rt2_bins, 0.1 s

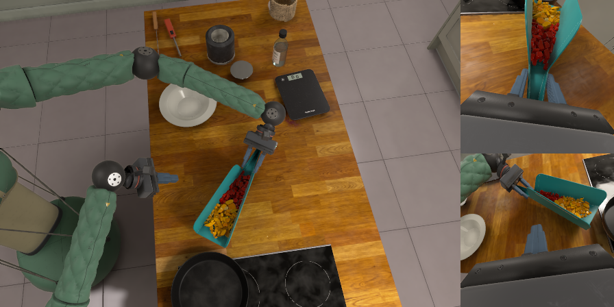R 687 318 195, 59 50 -64, 64 -77 0, 0. L 870 512 43, -5 -85 -52, -100 5 0, 37. Camera 1035 34 1240, -19 38 -91, 91 41 -2

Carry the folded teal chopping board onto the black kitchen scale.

0 128 128 128 128 128 128 255 127 131 129 128 128 134 190
